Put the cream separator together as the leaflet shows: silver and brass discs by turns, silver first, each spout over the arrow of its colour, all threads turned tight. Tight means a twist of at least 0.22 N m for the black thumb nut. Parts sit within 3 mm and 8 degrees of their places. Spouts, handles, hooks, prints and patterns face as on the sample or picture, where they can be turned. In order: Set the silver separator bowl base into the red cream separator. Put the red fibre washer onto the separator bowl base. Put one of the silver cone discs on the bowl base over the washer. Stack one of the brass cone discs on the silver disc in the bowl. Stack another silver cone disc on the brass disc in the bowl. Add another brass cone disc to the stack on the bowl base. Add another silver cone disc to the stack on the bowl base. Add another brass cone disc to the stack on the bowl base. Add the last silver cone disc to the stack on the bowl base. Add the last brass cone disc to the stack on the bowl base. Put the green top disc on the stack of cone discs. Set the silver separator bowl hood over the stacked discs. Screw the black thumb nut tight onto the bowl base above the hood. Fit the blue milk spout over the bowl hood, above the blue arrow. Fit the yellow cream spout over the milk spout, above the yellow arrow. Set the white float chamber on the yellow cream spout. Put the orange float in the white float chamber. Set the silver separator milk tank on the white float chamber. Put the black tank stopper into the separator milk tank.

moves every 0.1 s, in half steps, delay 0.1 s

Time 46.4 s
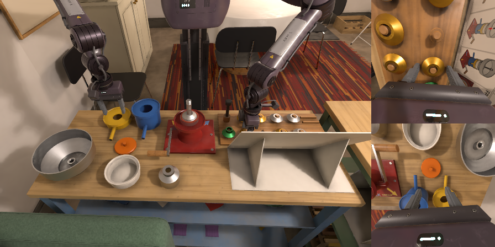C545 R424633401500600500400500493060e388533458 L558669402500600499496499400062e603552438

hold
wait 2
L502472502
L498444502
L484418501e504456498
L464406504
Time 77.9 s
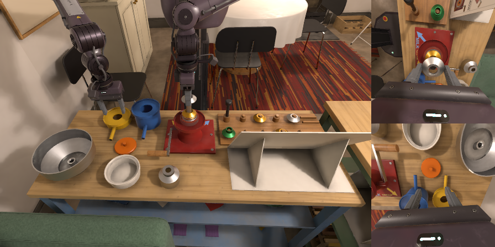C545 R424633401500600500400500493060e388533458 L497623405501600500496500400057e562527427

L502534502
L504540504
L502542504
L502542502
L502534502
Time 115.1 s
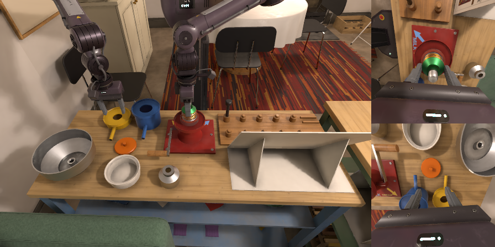C545 R424633401500600500400500493060e388533458 L496636405501600500496500400057e561535426

hold
hold
hold
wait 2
R521504483496500500500 L504470502e500480502
R544512462492500500500 L512446503500496500500e514468503
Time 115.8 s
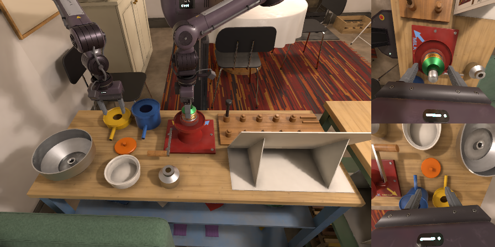C545 R424633401500600500400500493060e388533458 L496635406501600500496500400076e561535426

R567518441488500499500 L538452506500484500500e538472504
R582522426486500499500 L570474512500470500479
R588524420486500499500 L599494515500460500500
R590522418484500499500 L615506516500456502500
R590524420484500499500 L621514518500454502500e607512527
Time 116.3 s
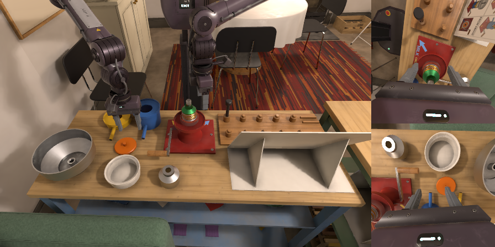C545 R444640382501599489400500493060e401536443 L513627407500600500521500402074e576530428

R588524420484500499500 L621516518500454500500e604506537
R586526420482500499500 L621516518500454498500
R584526420482500497500 L621514518500454500500
R576526428486500497500 L621514518500454500500
R563526441488500499500 L617514518500454500500e579510566
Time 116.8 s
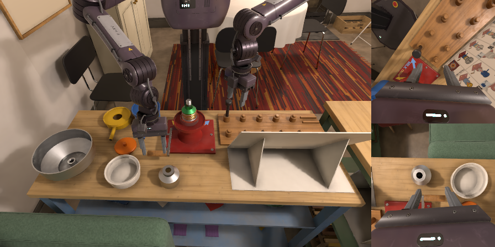C545 R468647359503597475400501493060e423544429 L547632412500600500561500421055e606533440

R544520458490500499500 L605514517500458500500
R523512473492500500500 L589510515500466500500
R509504488 L566506511500476498500
L540504506500484498500
L518502503500492498500
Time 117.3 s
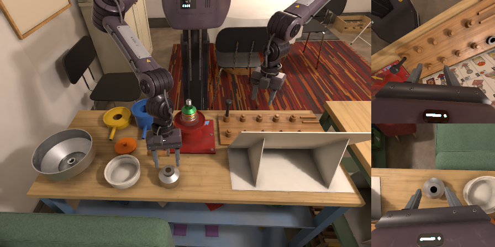C545 R478651351503595469400501493060e436550426 L572635415500600499583500444055e624536457

hold
hold
R498498502 L498498502500500500500
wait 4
R496498502 L496498502
L494498502
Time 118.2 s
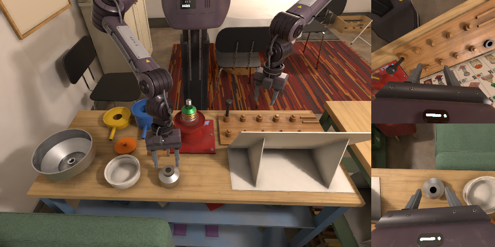C545 R478651350503595469400501493060e436550426 L573635415500600500584500446055e625536459

R496498502
hold
hold
R500518504
R500536504500500502500
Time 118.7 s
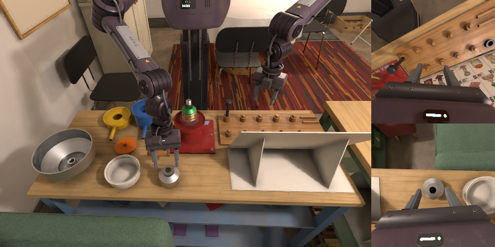C545 R477652350503595469400501493060e436550426 L572635415500600500584500446055e625536458

R500540504
R500532502
R498518504
R500504502
hold
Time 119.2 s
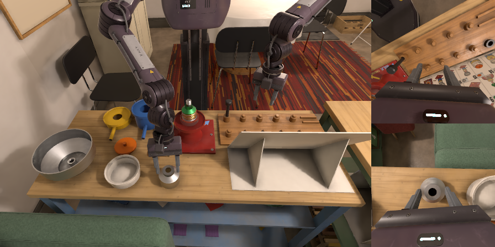C545 R477660350502595469400500493060e440556426 L572635415500600500584500446055e625536458

R498498504498500500472
R498498504
hold
hold
hold
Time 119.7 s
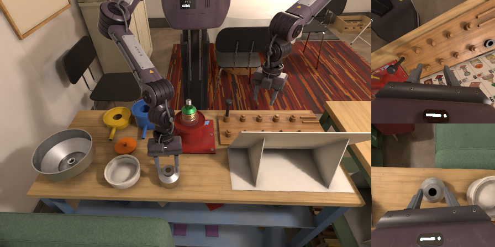C545 R477660350502595468400500493046e439556426 L572635415500600500584500446055e625536458

hold
hold
hold
R498472504e502480496 L520506497
R498442504 L545518488
R500410504 L571530482
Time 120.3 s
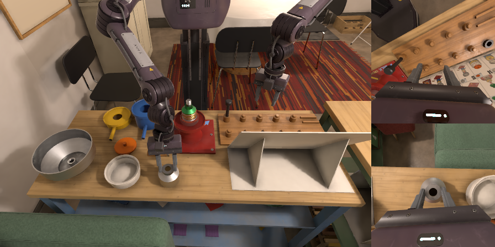C545 R477657351502595468400500493041e439554426 L576636414500600500584500446055e625536459

R503396512 L587538478
R505388516 L595540475
R507392526 L598540473e506510508
R515408551 L600540473e500506498
R522424573 L600538473
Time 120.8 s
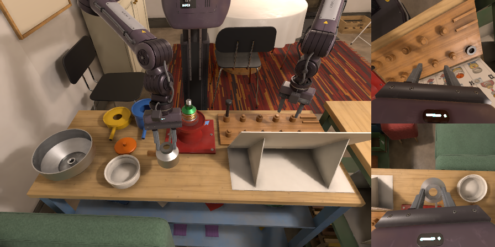C545 R479629355502595468400500493041e430537427 L601648407500600500584500446055e629540465

R528434586502500500500e486480505 L598540473e493526488
R529438590e485464511 L595540475
R531442592 L583534478
R531442592500500498500 L569526479
R529446594 L549520486
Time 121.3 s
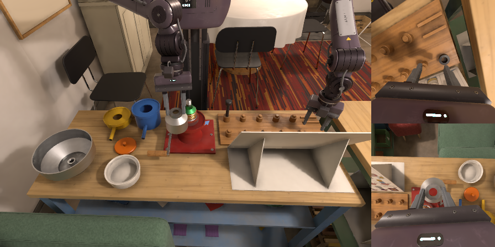C545 R488612379502595469400500493041e422526431 L626659399500600500584500446055e627545462

R531450594e514450509 L530512492
R531468590e528436509 L514504499
R526486581e528452507
R519496561
R510500537 L498496500
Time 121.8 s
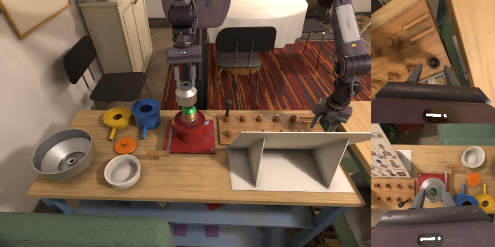C545 R496604402502595468400500493041e425514434 L633661398500600500584500446055e625547459

R503500518
hold
R500498502
hold
hold
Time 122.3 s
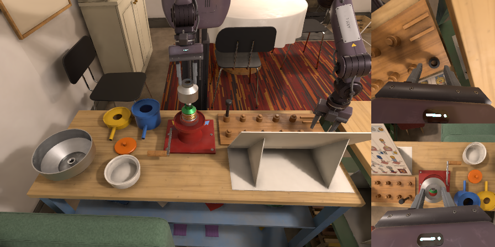C545 R497604405502595469400500493041e426514434 L633661397500600500584500446055e625547459

hold
hold
R500522504
R502548504
R500564504
R498566502
